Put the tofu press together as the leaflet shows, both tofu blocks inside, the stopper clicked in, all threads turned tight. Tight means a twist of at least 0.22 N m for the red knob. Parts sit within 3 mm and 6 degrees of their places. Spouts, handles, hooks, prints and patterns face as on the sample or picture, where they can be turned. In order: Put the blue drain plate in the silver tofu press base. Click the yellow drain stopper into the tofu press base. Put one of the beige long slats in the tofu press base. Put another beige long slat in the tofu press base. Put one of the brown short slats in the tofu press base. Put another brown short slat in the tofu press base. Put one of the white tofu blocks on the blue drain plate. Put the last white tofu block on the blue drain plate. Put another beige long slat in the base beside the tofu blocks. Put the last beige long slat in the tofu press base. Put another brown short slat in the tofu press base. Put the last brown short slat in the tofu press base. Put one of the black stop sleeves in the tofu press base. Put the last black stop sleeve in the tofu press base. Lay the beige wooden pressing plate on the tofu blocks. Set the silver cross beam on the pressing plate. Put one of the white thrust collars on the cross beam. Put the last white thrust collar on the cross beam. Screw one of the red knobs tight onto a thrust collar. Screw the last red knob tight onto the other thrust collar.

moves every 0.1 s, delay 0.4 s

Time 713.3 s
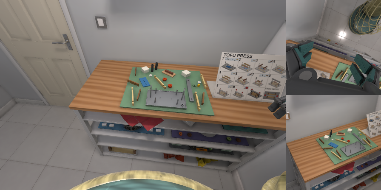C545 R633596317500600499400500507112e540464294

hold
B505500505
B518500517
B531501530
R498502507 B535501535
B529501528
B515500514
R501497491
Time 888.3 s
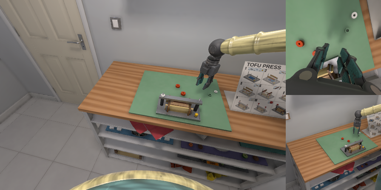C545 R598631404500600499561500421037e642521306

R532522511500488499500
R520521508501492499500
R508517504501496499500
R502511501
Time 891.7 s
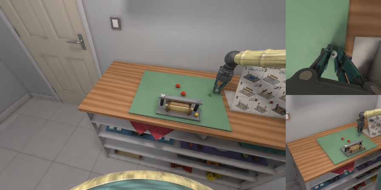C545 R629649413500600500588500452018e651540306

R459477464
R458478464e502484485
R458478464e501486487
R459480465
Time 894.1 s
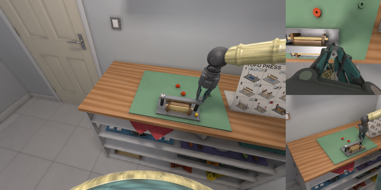C545 R580626372500600500588500452018e652517290

hold
R500504500
R500508500
R499509500
R499508500
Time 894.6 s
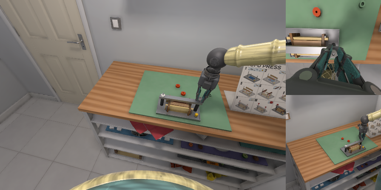C545 R579627372500600500588500452018e651517290

R500506500
R500504500
hold
hold
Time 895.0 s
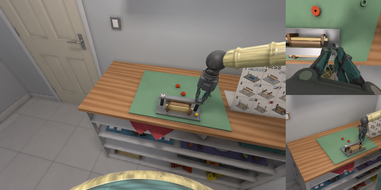C545 R579630372500600500588500452018e651518291

R499500499500500500528
hold
hold
hold
R500499500
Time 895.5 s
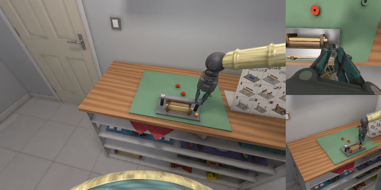C545 R580631372500600500588500452018e651519292

R500492501
R499484502
R496478511500499500500
R493476523500497500500e491495509
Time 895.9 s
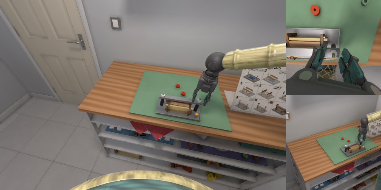C545 R579631372500600500588500452046e651519292

R488486539500494500500e482499525
R486501550500491500500e474504538
R485514555500489500500e471511544
R485522553500489500500e472518544
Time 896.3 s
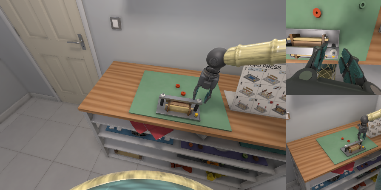C544 R579625374500600500588500452046e650516291

R488530543501490500500
R491535531501492500500
R495534518501495500500
R498529509502497500500
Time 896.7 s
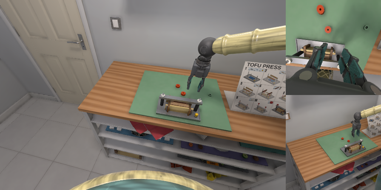C545 R574624394500600499593500463046e641518306

R499521503
R500512500501499500500
R500505499
hold
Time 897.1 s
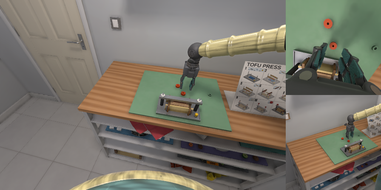C545 R571638408500600499597500474046e632527320

hold
R499506500e501506502
R499513500e501510504
R500518500
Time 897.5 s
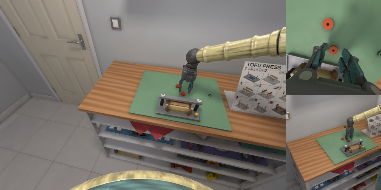C545 R571644409500600500597500476046e631529322

R500517500
R499513500
R499507500
R500504499
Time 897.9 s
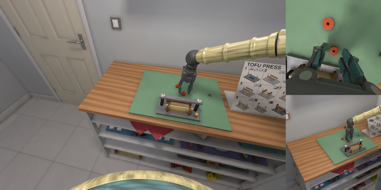C545 R570647409500600500597500476046e632531323

R500501499
hold
hold
R499500500500500500480
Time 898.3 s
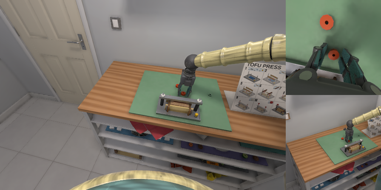C545 R571653409500600500597500476046e631534325

hold
hold
hold
R500498500
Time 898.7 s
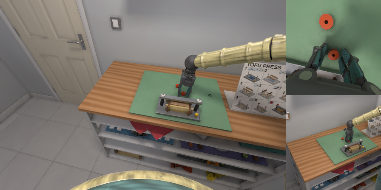C545 R571653409500600500597500476046e631534325

R500493500
R500485499
R500474494500497500500
R502464487500492500500e513484481
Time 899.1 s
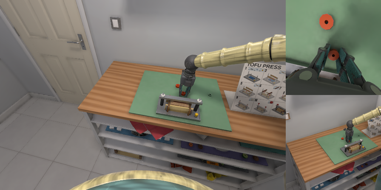C545 R571653409500600500597500476029e631534325

R506459474500483500500e523485472
R510459463499475500500e530487464
R512462456499470500500e533490459
R512467453499468500500e533494458
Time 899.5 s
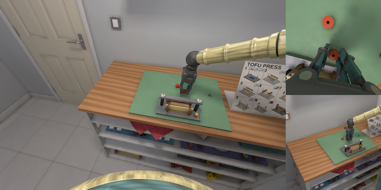C545 R571645407500600501598500480029e632530322

R511473455499471500500e530498460
R510479459499476500500e526501464
R509488466499482499500e521504472
R507496473499488499500
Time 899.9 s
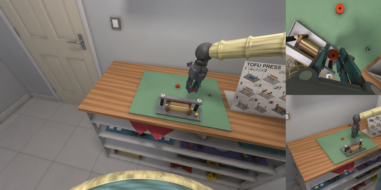C545 R575628391499600501598500518029e644524307

R504504484499494500500
R501506494
R500505499499499500500
hold
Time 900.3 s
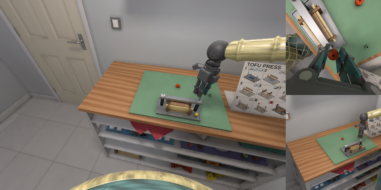C545 R579620375500600501587500548029e655525291

hold
R499499499
hold
hold
